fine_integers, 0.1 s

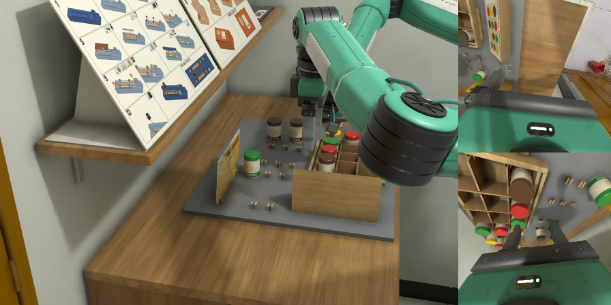R 563 -172 132, 20 -46 -87, 92 40 1, 60. L 542 155 280, 0 0 -100, 0 100 0, 110. Base. Camera 425 1141 723, 25 -86 -44, -96 -27 -2
56299,-17207,13245,14725,22324,-3843,5964,54172,15473,28006,9,-31413,-48,11000,0,0,0

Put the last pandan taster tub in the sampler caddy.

61374,-15349,13818,12576,24033,-2965,6060,54240,15477,27973,11,-31407,-62,11000,12,-3,0
